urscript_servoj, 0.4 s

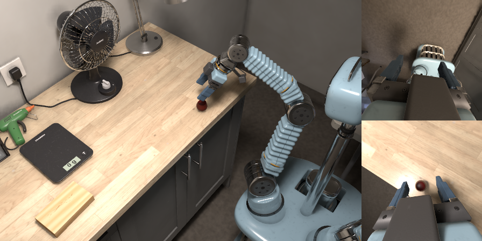R joints 45 -39 -8 76 -12 93 -15, 83 -499 1008, 34 -40 -85, -76 -65 1, 72. L joints -23 12 2 62 -20 114 18, 425 203 932, 0 0 -100, 0 -100 0, 94. Torso joints 235. Camera 899 99 2006, -49 -42 -76, -64 76 -1
servoj([0.7868, -0.6839, -0.1448, 1.3345, -0.2088, 1.6275, -0.2590]) # right
rq_move(59) # right
servoj([-0.4018, 0.2049, 0.0321, 1.0847, -0.3538, 1.9820, 0.3125]) # left
rq_move(0) # left
set_torso([0.235])

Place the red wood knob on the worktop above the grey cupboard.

servoj([0.8059, -0.7271, -0.1149, 1.3371, -0.2144, 1.7410, -0.2657]) # right
